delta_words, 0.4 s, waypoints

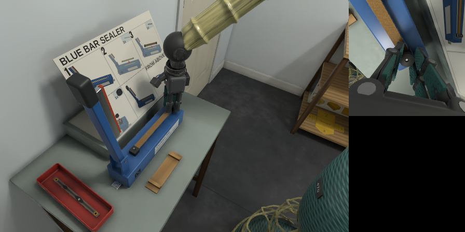R 34 561 596, -1 100 -1, -25 0 97, 23. Camera 657, 6 72 69, 100 -8 0

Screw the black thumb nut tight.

R away 2 tipaway 0 open 16
